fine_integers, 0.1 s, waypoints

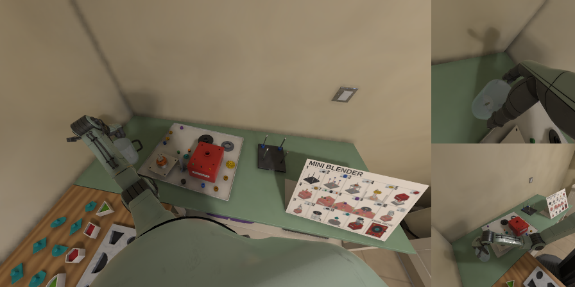R 814 186 165, -1 -2 -100, 97 -25 -1, 111, tips 20 -9 149, 30 122 150, 8 120 150, -14 51 67. Base. Head -29 49. Camera 98 -37 773, 57 -31 -76, -48 -88 0
81407,18600,16538,24719,19250,-334,11056,2042,-868,14857,2993,12166,15029,807,12030,15037,-1379,5138,6705,0,0,0,-4990,8607

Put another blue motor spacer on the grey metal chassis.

81416,18606,17724,24626,19360,-356,11515,1925,-1228,14835,3013,12529,14948,807,12530,15037,-1376,5010,7546,3,0,-6,-4954,8607
